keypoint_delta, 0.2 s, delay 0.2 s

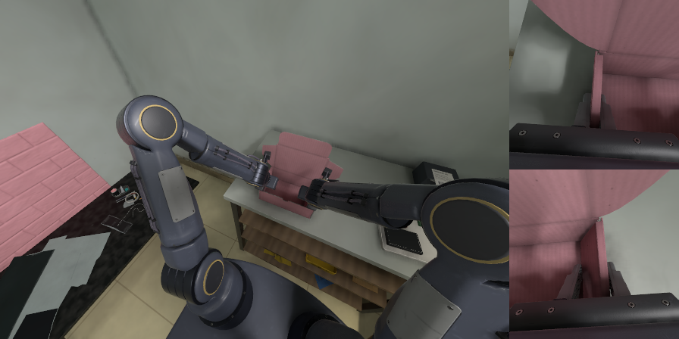R 232 590 369, 22 86 47, 91 0 -42, 37. L 55 599 459, 22 84 49, 90 1 -43, 9. Base. Camera 619, 0 75 67, 100 0 0

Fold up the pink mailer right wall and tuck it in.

R497505495514488516505487519 L500502499493498506509498499
